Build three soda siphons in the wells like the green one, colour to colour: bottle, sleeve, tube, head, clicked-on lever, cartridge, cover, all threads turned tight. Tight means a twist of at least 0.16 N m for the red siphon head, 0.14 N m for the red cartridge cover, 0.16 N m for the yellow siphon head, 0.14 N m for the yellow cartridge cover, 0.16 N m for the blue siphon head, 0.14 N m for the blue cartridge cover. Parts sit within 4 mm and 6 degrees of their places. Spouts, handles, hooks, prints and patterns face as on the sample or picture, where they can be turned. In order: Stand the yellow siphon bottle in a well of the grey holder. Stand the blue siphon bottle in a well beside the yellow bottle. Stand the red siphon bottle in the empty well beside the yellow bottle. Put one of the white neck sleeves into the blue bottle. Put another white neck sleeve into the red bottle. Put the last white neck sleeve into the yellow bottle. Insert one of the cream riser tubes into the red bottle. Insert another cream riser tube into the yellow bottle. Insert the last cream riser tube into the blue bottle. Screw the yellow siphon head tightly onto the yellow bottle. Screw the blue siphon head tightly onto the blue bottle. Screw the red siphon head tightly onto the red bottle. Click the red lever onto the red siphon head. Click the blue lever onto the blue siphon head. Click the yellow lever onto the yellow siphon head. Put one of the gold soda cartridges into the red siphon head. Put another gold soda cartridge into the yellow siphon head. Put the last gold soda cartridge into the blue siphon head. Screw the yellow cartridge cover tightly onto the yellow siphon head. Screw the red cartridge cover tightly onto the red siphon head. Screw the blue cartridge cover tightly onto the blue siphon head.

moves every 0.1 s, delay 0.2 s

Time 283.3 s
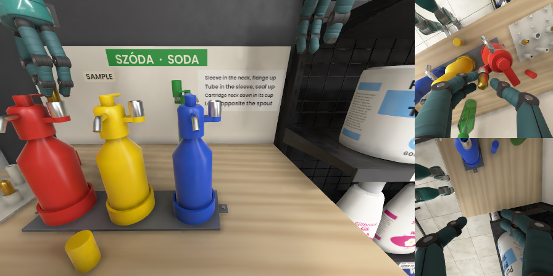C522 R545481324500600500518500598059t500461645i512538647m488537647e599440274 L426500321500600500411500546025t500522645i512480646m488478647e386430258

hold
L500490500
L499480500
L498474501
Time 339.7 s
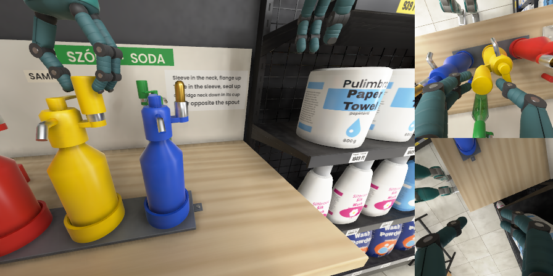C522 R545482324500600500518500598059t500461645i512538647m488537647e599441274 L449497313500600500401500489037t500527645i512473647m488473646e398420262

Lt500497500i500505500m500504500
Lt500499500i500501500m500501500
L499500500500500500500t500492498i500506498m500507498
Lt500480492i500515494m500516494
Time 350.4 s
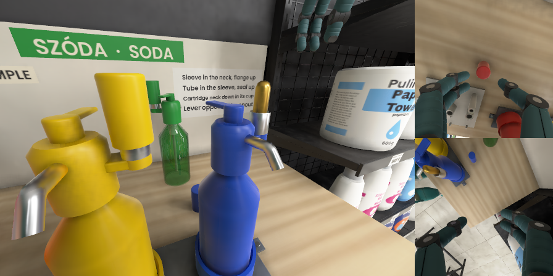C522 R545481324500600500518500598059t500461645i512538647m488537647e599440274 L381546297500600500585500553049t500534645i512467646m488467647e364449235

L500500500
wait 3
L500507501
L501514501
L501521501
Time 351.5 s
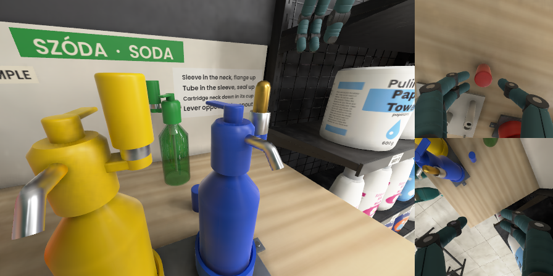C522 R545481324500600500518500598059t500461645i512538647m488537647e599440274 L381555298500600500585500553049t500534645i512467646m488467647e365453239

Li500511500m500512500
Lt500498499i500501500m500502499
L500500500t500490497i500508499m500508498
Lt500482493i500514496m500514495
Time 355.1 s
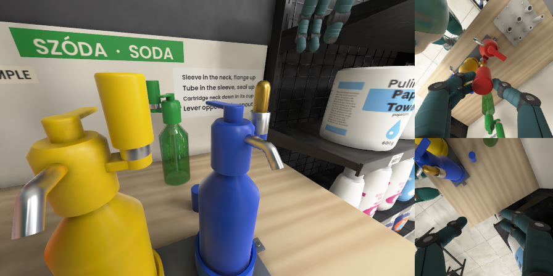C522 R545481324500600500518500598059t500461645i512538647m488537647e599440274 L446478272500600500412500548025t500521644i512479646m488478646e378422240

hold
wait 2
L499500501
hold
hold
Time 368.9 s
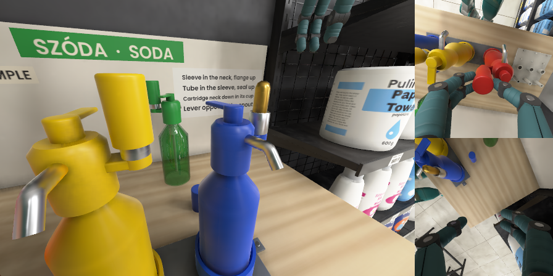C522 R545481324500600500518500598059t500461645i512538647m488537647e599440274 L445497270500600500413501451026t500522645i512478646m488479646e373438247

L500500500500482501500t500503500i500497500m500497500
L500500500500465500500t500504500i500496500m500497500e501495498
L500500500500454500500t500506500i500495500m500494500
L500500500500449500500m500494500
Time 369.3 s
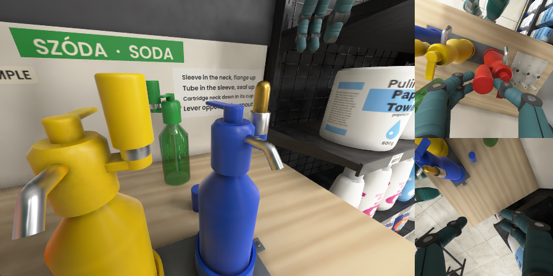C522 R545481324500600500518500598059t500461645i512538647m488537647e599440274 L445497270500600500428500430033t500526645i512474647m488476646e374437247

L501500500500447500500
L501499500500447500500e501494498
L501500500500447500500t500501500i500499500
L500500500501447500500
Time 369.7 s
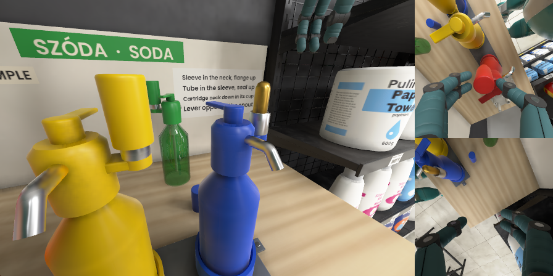C522 R545481324500600500518500598059t500461645i512538647m488537647e599440274 L445496270500600500497500400042t500530645i512471647m488471646e374435246

L500499500501447500500
L500500500500447500500e502494498
L501500500500447500500
L501500501500448500500
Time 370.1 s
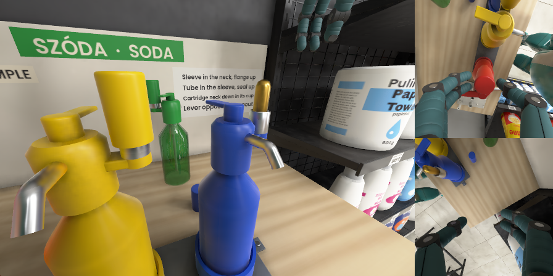C522 R545481324500600500518500598059t500461645i512538647m488537647e599440274 L445496270500600500568500427043t500531645i512470647m488470646e374433245

L501501501500447500500
L500500501500447500500e502494499
L500500500500447500500
L500500500500447500500
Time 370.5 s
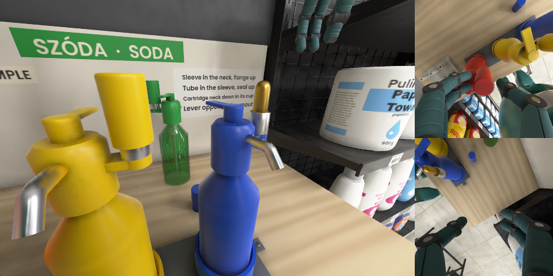C522 R545481324500600500518500598059t500461645i512538647m488537647e599440274 L445496270500600500600500496043t500531645i512470647m488470646e375432245

L499500500500448501500
L499500501500448501500e501494499
Re500502501 L500500501500447500500
L500500500500447500500
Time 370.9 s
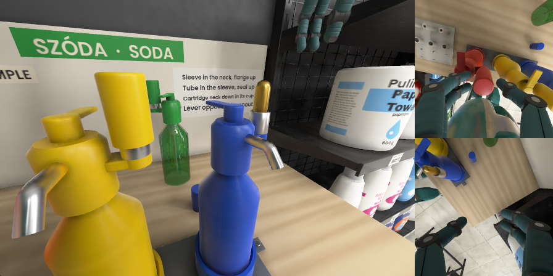C522 R545481324500600500518500598059t500461645i512538647m488537647e599440274 L445496270500600500574500567043t500531645i512470647m488470646e375430244

L499501500500447500500e502497498
L499499500501448501500
L500500499500448501500
L500500500500448500500e501496498
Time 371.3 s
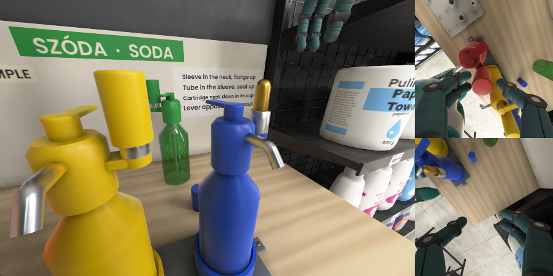C522 R545481324500600500518500598059t500461645i512538647m488537647e599440274 L445496271500600500505500600043t500531645i512470647m488470646e376428243

L499500501500447500500
L499500500500447500500
L500501499500447500500e501495497
L500500499500448500500t500496500i500504500m500504500
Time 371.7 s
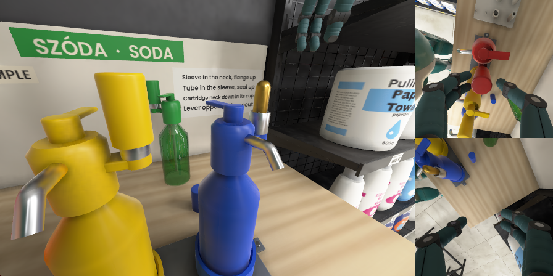C522 R545481324500600500518500598059t500461645i512538647m488537647e599440274 L445496271500600500434500575043t500531645i512470647m488470646e376427243

L500499499500452501500t500490500i500505500m500505500
L500500500500459501500t500496500i500505500
L500500500500476500500t500496500i500505500m500505500
Lt500497500i500505500m500505500
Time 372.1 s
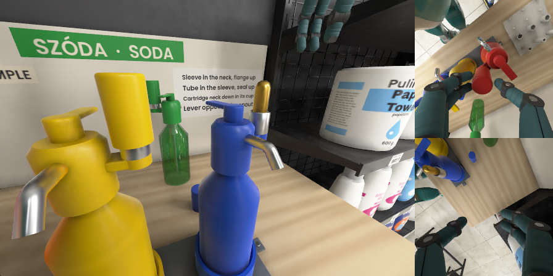C522 R545481324500600500518500598059t500461645i512538647m488537647e599440274 L445496270500600500401500510033t500525645i512475647m488475646e377425242

L500500500500499500500i500501500m500505500
Lt500495499i500504499m500503499
Lt500488496i500510497m500509497
Lt500484494i500513496m500512496
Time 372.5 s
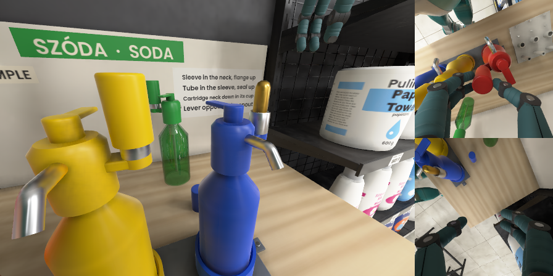C522 R545481324500600500518500598059t500461645i512538647m488537647e599440274 L445496270500600500400500507029t500523645i512476647m488477647e377425242

Lt500486494m500511496
Lt500485494i500513496m500512496
Lt500486495m500512497
hold
L500500500500503500500
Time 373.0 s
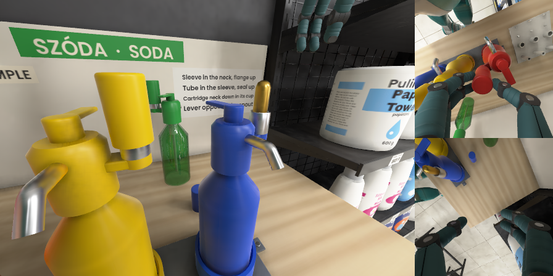C522 R545481324500600500518500598059t500461645i512538647m488537647e599440274 L445496270500600500400500508026t500521645i512477646m488478646e377426242

L500501500500518500500
L500503500500534500500e501500501
L500503500500545500500
L500502500500551500500
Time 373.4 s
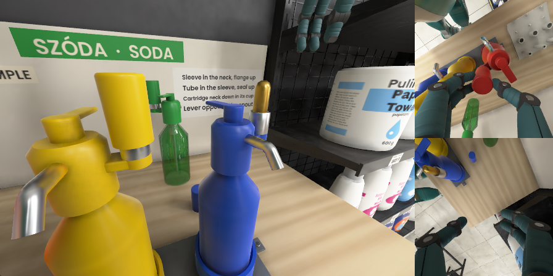C522 R545481324500600500518500598059t500461645i512538647m488537647e599440274 L445496270500600500409500540025t500521645i512478646m488479646e376425242

L499502500500553500500t500483494i500515496m500513496
L499503500500553500500t500481493i500516495m500515495
L500503500499553500500e499502502
L499502500499553500500t500482493
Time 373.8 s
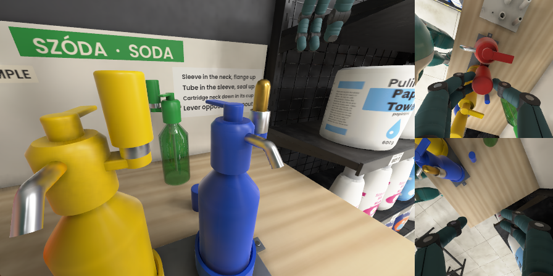C522 R545481324500600500518500598059t500461645i512538647m488537647e599440274 L445496271500600500463500593025t500521645i512478646m488479646e376428243

L499502500500553500500i500515495m500514495
L499503500500553500500
L500503499500553500500e501503503
L499502499500553500500
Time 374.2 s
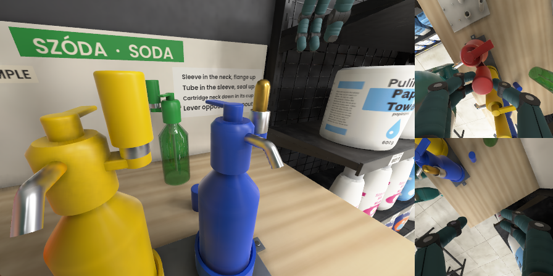C522 R545481324500600500518500598059t500461645i512538647m488537647e599440274 L445496271500600500530500595025t500521645i512478646m488479646e375429244

L499502500500553500500
L499503500500553500500
L499502499500553500500e500503502
L499502499500553500500
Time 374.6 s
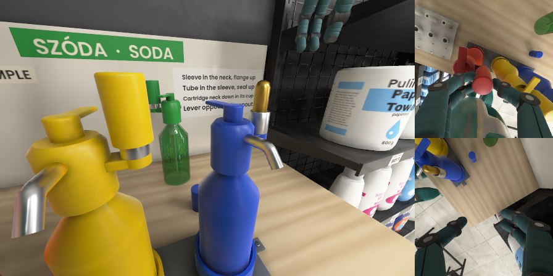C522 R545481324500600500518500598059t500461645i512538647m488537647e599440274 L445497271500600500588500547025t500521645i512478646m488479646e375431245

L499503499500553500500
L499503500499553500500e499503502
L499502500499553500500
L499502500500553500500
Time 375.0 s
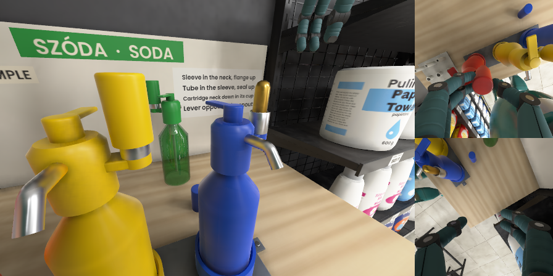C522 R545481324500600500518500598059t500461645i512538647m488537647e599440274 L445497270500600500596500472025t500521645i512478646m488479646e375432245

L499502499500553500500
L498502499500554500500e499503500
L499502500500554500500
L499502501500553500500
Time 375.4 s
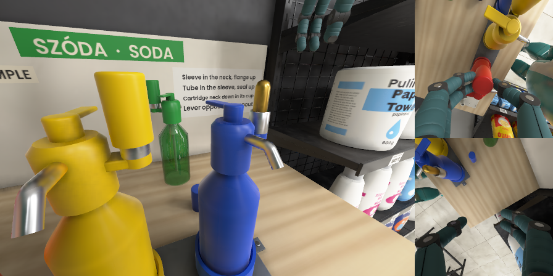C522 R545481324500600500518500598059t500461645i512538647m488537647e599440274 L445497270500600500548500413025t500521645i512478646m488479646e374434246

L499502501500553500500
L499502500500553500500e498503500
L499502500499553500500
L499502501499552500500
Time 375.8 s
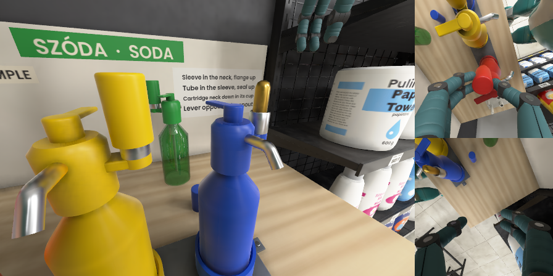C522 R545481324500600500518500598059t500461645i512538647m488537647e599440274 L445497270500600500473500404025t500521645i512478646m488479646e374436246

L499502501500548500500
L499502501500541500500e500502501
L500502500500525500500
hold
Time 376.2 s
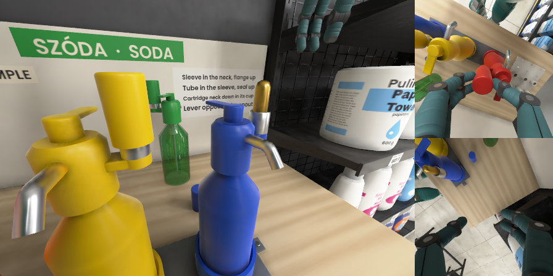C522 R545481324500600500518500598059t500461645i512538647m488537647e599440274 L445497270500600500417500443025t500521645i512478646m488479646e373437247

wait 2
L499500500t500490497i500508498m500507498
L499499500t500500501i500501500m500501500
L500499501t500501500i500499500m500499500
L500500501500497500500t500502500i500498500m500498500
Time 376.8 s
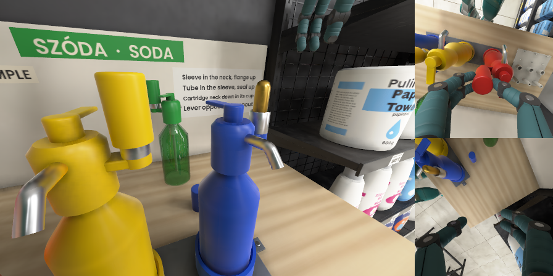C522 R545481324500600500518500598059t500461645i512538647m488537647e599440274 L445497270500600500413500450026t500521645i512478646m488479646e373437246

L500500500500482500500t500503499i500497500m500496500
L500500500500465500500t500507500i500494500m500493500
L500500500500453501500t500507500i500494500
L501500500500449501500i500496500e502494500
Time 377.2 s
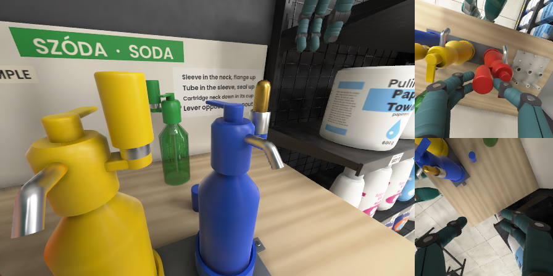C522 R545481324500600500518500598059t500461645i512538647m488537647e599440274 L445496270500600500424500435032t500525645i512475647m488475646e373437246

L501500500500447500500
L501500499501447500500
L500500499501447500500e501495497
L500500500500446500500
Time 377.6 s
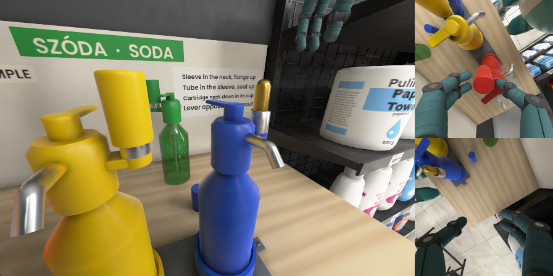C522 R545481324500600500518500598059t500461645i512538647m488537647e599440274 L445496270500600500489500401043t500531645i512470647m488470646e374435246

L501500501500446500500
L501502500500447500500e502495500
L500500501500447500500
L500499500500447500500
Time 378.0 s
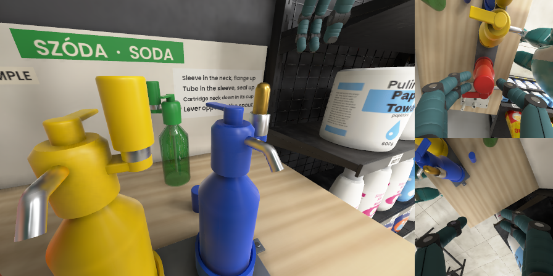C522 R546482324500600500518500598059t500461645i512538647m488537647e599441274 L445497270500600500563500422043t500531645i512470647m488470646e375433246

L500499500500447500500
L500500500500447500500e502494499
L500500501500447501500
L500500501500447501500
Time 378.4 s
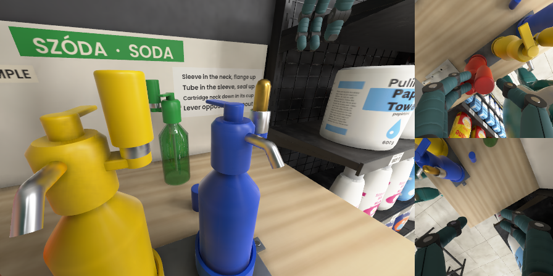C522 R545481324500600500518500598059t500461645i512538647m488537647e599440274 L445496270500600500600500499043t500531645i512470647m488470646e375431245

L500501501500447500500
L500500501501447500500e501495498
L500500500501447500500
L500500500500447500500
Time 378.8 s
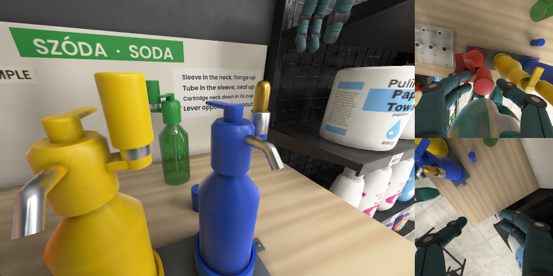C522 R545481324500600500518500598059t500461645i512538647m488537647e599440274 L445497271500600500578500563043t500531645i512470647m488470646e375430244

L499501500499446500500e501496499
L499500500500446501500
L500500500500447501500
L500501500500447500500
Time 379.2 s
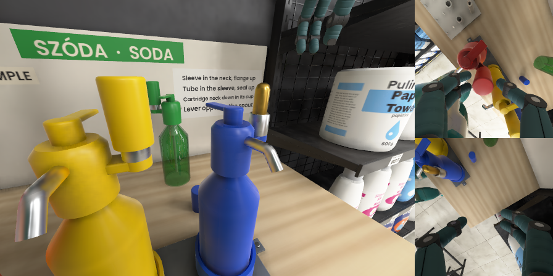C522 R546482324500600500518500598059t500461645i512538647m488537647e598440273 L445497271500600500511500599043t500531645i512470647m488470646e376429243

Re500500501 L499499500501446500500e501495496
L499499499500447500500
L500500499500447500500
L500500500500448500500t500496500i500504500m500504500e502496498
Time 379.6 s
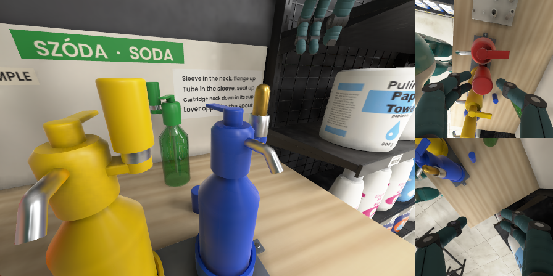C522 R545482324500600500518500598059t500461645i512538647m488537647e598440274 L445497271500600500437500578043t500531645i512470647m488470646e376427242

L500500500500452500500i500503500m500503500
L500500500500459500500t500491498i500507499m500507499
L499500499500475501500t500498500i500503500m500502500
Lt500496500i500505500m500504500
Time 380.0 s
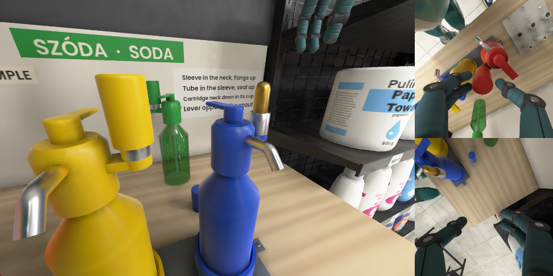C522 R545481324500600500518500598059t500461645i512538647m488537647e599440274 L445497270500600500401500516037t500528645i512473647m488473646e376426242

L500500500500499500500t500498501i500504500m500504500
Lt500497500i500505500m500504500
Lt500494498i500506498m500505499
L500500500500503500500t500482493i500514495m500513496
